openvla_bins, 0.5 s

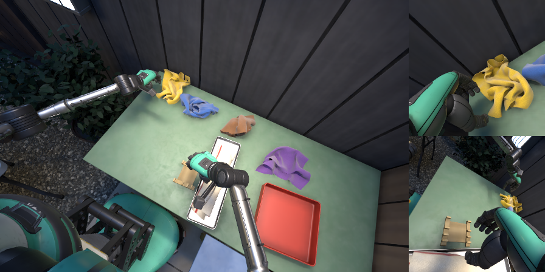R -21 135 672, -5 45 89, -69 -66 29, 52, tips 15 13 124, 21 81 125, 4 80 125, -12 81 121, -27 83 109. L -239 -241 908, 4 21 98, -38 91 -18, 48, tips 15 -15 125, 21 -78 126, 4 -78 126, -13 -79 122, -28 -81 109. Base. Camera 1560, 5 -43 -90

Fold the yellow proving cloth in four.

128 128 128 128 128 128 139 128 128 128 128 128 128 128 128 128 128 128 128 128 128 128 128 132 137 120 121 119 108 128 123 127 128 131 127 128 130 127 128 132 128 128 132 128 128 128 128
